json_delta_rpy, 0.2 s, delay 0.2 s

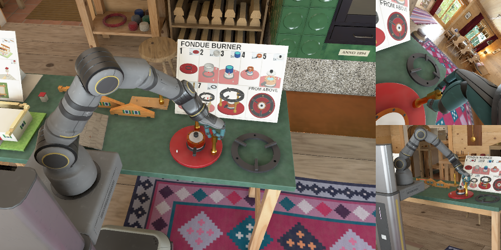R 296 -393 110, -1 -1 -100, -16 -99 1, 12, tips 13 21 104, 13 54 105, 5 36 62. Base. Camera -402 -422 936, 66 12 -74, 14 -99 -3

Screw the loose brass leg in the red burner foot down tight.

{"arm": {"position": {"x": 0.4, "y": -1.0, "z": -0.2}, "rotation": {"roll": -0.2, "pitch": 0.0, "yaw": -22.3}, "grip": 0.00, "thumb": {"thumb_x": 1.0, "thumb_y": 4.5, "thumb_z": -2.0}, "index": {"index_x": 1.1, "index_y": -3.9, "index_z": -2.0}}}
